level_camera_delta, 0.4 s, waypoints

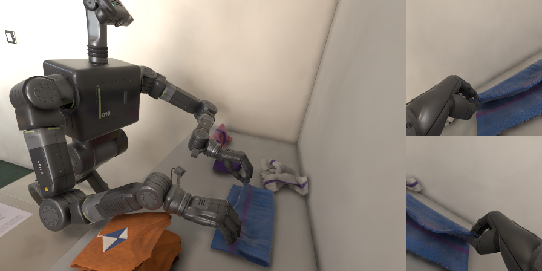R 111 443 421, 59 81 -4, 77 -58 -25, 0, tips 17 45 122, 20 58 125, 4 55 124, -12 52 122, -28 53 109. L 189 445 660, 51 80 -31, -77 59 25, 0, tips 16 -44 122, 20 -58 125, 4 -54 124, -13 -51 122, -28 -53 109. Base. Camera 1304, 4 40 92, 100 -9 0

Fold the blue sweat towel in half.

R501499500500500500501t501515493i499487495m500497498l500500500 L503497500t501484493i500513495m500504498r500500500l500500500 B500500500
